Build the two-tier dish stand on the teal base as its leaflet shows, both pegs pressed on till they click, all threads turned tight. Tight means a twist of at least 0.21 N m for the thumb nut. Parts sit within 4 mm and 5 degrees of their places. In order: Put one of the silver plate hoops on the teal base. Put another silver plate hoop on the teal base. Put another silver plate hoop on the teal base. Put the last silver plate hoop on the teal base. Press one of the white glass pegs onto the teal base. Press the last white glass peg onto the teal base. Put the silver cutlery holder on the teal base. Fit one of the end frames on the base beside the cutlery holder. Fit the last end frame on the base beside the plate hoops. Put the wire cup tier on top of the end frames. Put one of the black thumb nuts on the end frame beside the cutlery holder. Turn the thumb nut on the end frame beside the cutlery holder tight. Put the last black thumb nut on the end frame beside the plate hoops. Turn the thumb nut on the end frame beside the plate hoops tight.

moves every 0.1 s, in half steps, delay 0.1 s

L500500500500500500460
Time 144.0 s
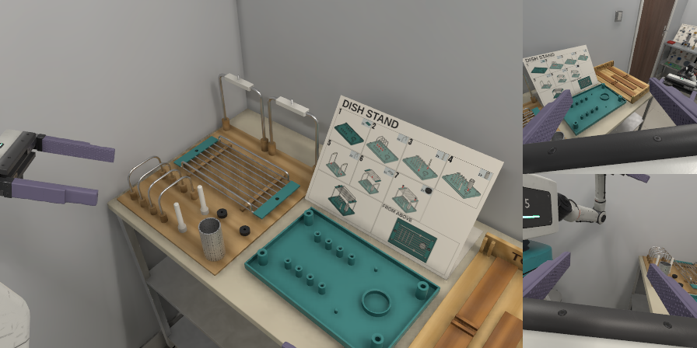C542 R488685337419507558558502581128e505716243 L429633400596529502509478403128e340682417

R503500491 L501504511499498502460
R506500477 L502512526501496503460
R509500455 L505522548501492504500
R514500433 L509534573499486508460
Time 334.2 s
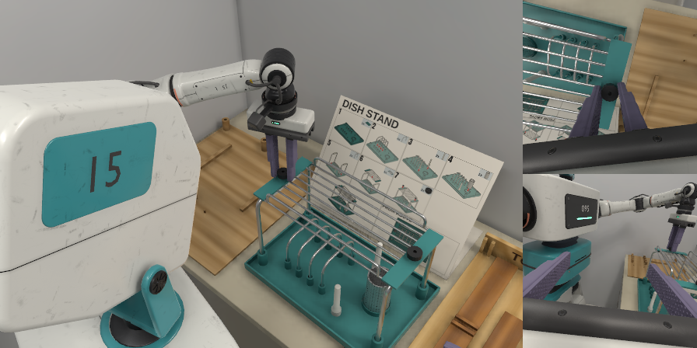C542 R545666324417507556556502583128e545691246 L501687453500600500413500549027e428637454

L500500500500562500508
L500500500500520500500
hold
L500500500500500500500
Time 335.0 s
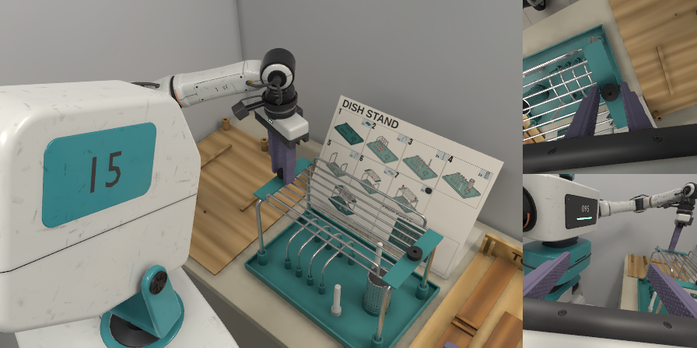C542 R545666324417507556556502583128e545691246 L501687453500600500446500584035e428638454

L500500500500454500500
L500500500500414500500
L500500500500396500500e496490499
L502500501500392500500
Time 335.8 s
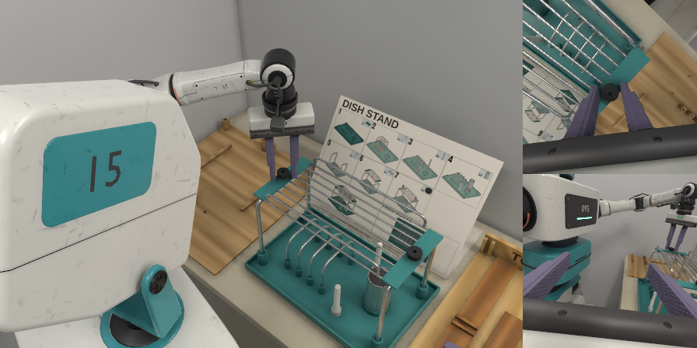C542 R545666324417507556556502583128e545691246 L501687453500600500402500482035e428636454

L500498500500392500500
L500500500500392500500
L500500500501392498500
L500500500501392498500e496490499
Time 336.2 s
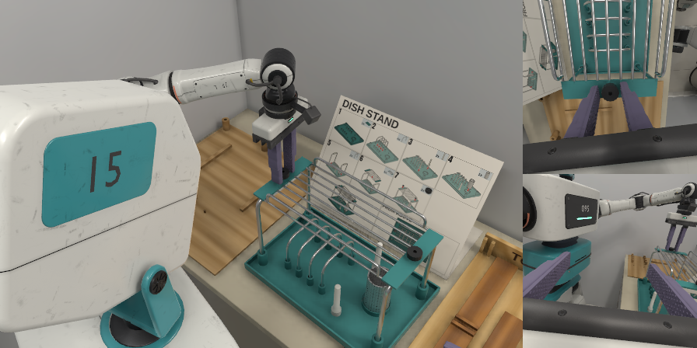C542 R545666324417507556556502583128e545691246 L501687453500600500447500415035e428635454

L500500500500392500500
L500500500500392500500
L500500500500392500500
L500500500500392500500e497490497
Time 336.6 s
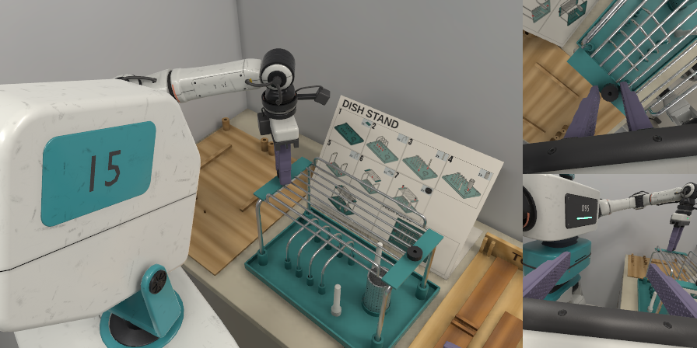C542 R545666324417507556556502583128e545691246 L501687453500600500527500404035e427633453

L500500500500392500500
L500498500500392500500
L500498500500392500500
L500500500500392500500e497488497
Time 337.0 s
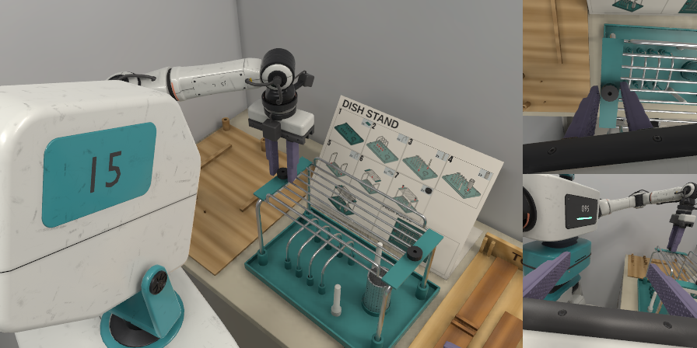C542 R545666324417507556556502583128e545691246 L501687453500600500589500455035e427631453

L500500500500392500500
L500500500500400500500
L500500500500438500500
L500500500500478500500
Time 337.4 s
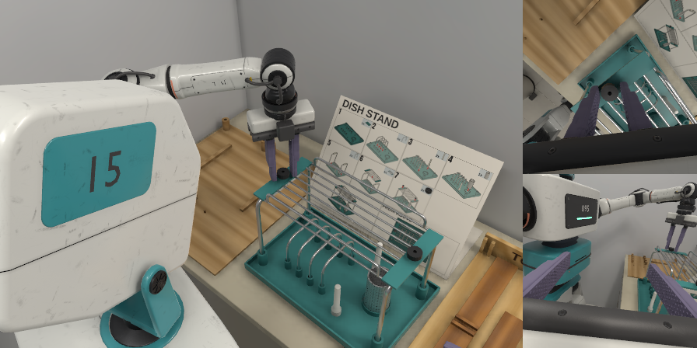C542 R545666324417507556556502583128e545691246 L501687453500600500594500534035e427629452

L500500500
L500500500500502500465
hold
L500500500500500500500
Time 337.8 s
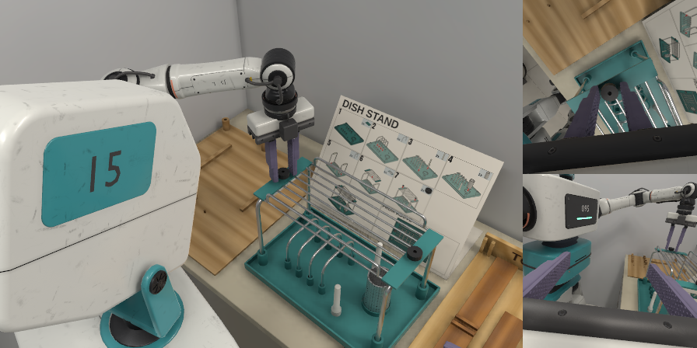C542 R545666324417507556556502583128e545691246 L501687453500600500591500542035e427629452

hold
hold
hold
hold
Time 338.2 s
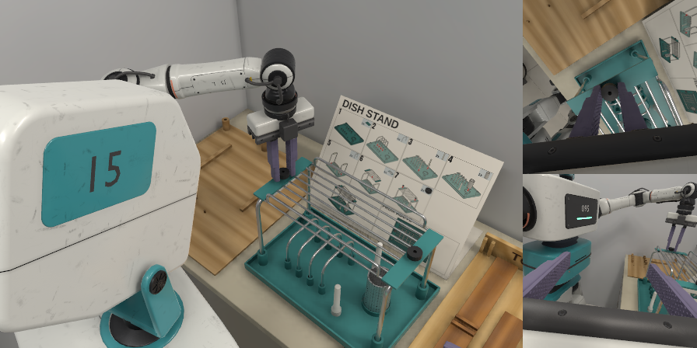C542 R545666324417507556556502583128e545691246 L501687453500600500591500542027e427629452

hold
L500500500500546500500
L500500500500592500500
L500500500500608500500e497504501
L500500500500608500500
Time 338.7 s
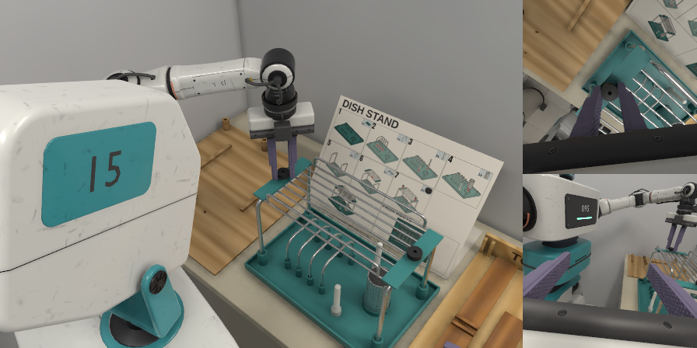C542 R545666324417507556556502583128e545691246 L501687453500600500600500499027e427630453

L500500500500608500500
L500500500500608500500
L500500500500608500500
L500500500500608500500
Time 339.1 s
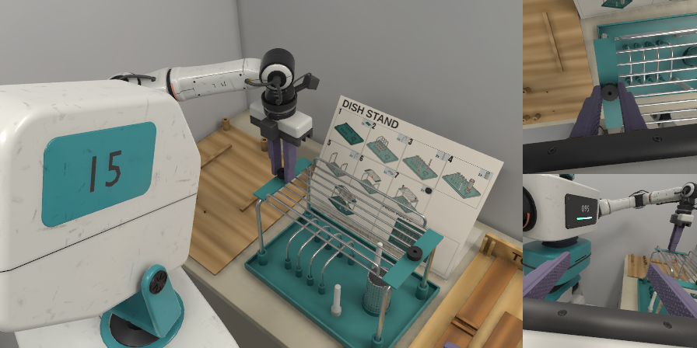C542 R545666324417507556556502583128e545691246 L501687453500600500566500425027e427632453

L500500500500608500500e502502501
L500500500500608500500
L500500500500608500500
L500500500500608500500
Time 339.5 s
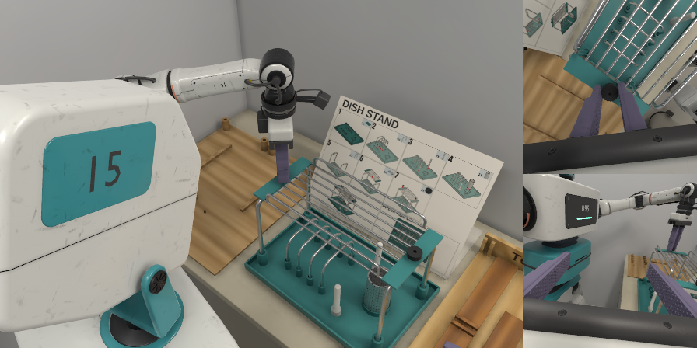C542 R545666324417507556556502583128e545691246 L501687453500600500489500401027e427633454

L500500500500608500500
L500500500500608500500e502504501
L500500500500608500500
L500500500500608500500
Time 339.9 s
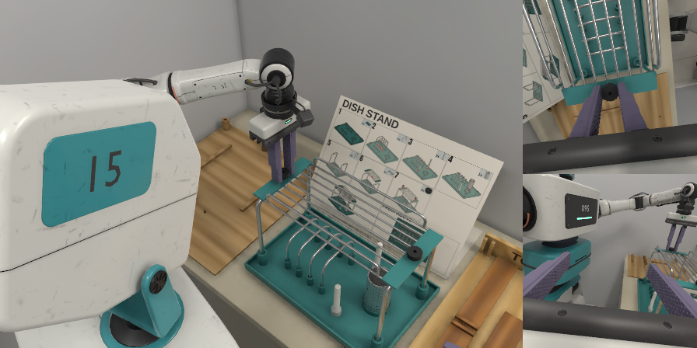C542 R545666324417507556556502583128e545691246 L501687453500600500419500441027e427635454

L500500500502608501500
L500500500502608501500e500502500
L500500500500608500500
L500500500500608500500
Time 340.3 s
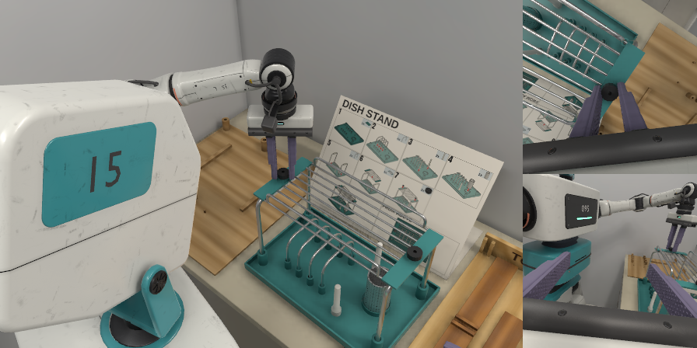C542 R545666324417507556556502583128e545691246 L501687453500600500402500520027e428636454

L500500500500610500500
L500500500500602500510e500500500
L500500500500562500509
L500500500500520500500
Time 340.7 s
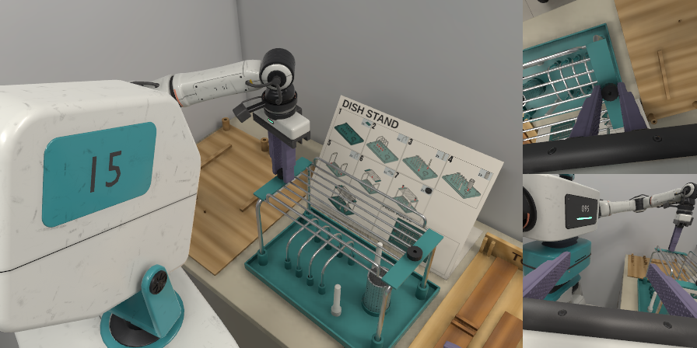C542 R545666324417507556556502583128e545691246 L501687453500600500443500582027e428637454

hold
hold
hold
L500500500500492500500
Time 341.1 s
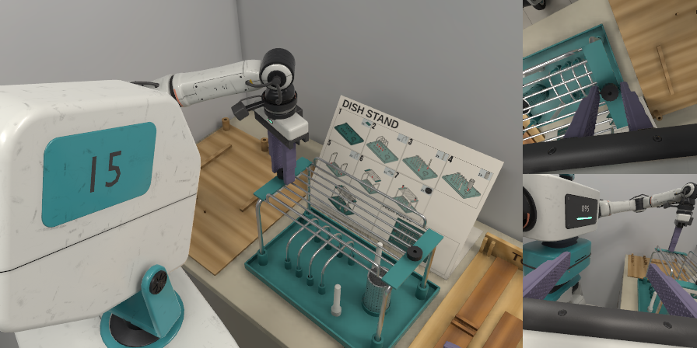C542 R545666324417507556556502583128e545691246 L501687453500600500446500584036e428637454

L500500500500454500500
L500500500500414500500
L500500500500396500500
L500502500500392500500
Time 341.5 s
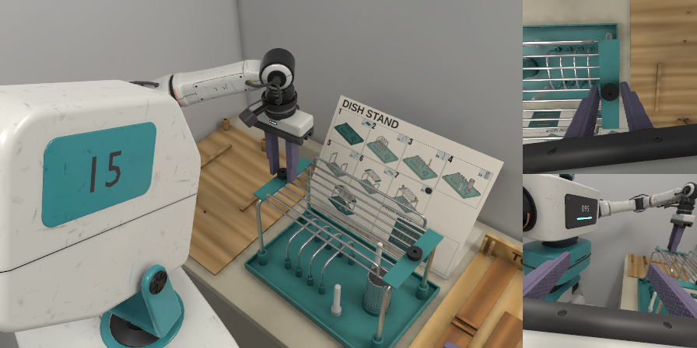C542 R545666324417507556556502583128e545691246 L501687453500600500415500552036e428637454

L500502500500392500500e501490498
L500500500500392500500
L500498500500392500500
L500500500500392500500
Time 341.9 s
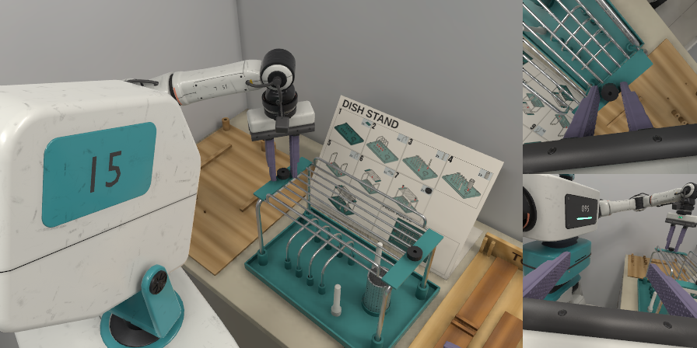C542 R545666324417507556556502583128e545691246 L501687453500600500404500472036e428636454

L500500500500392500500
L500500500501392498500e496490499
L500500500501392498500
L500500500500392500500
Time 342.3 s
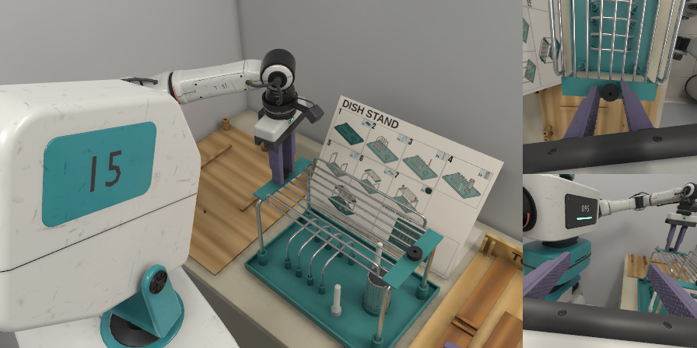C542 R545666324417507556556502583128e545691246 L501687453500600501456500410036e427635454

L500500500498392499500
L500500500500392500500e497488497
L500500500500392500500
L500498500500392500500
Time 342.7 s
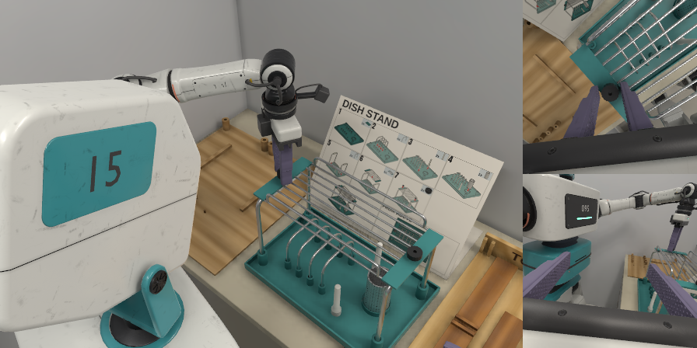C542 R545666324417507556556502583128e545691246 L501687453500600500537500407036e427633453

L500500500500392500500
L500500500500392500500
L500500500500392500500e497488497
L500500500500392500500
